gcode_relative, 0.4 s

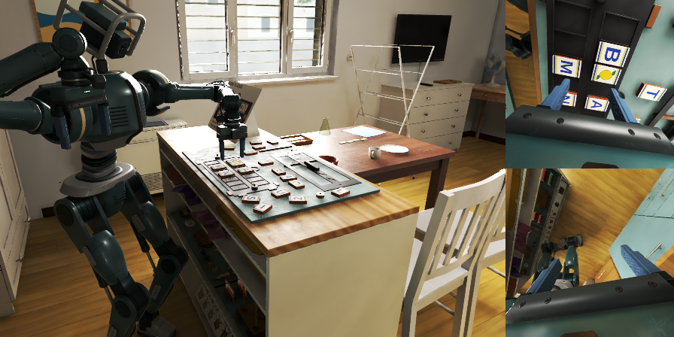R 301 -361 297, 0 0 -100, 0 -100 0, 110. L 392 239 72, 0 -2 -100, 69 73 -1, 71. Base. Camera 965 -964 522, -35 87 -36, 93 37 0

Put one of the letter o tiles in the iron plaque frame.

T2 G91 G1 X-13.2 Y112.0 Z0.0 A0.3 B-0.2 C-2.6 S68.2
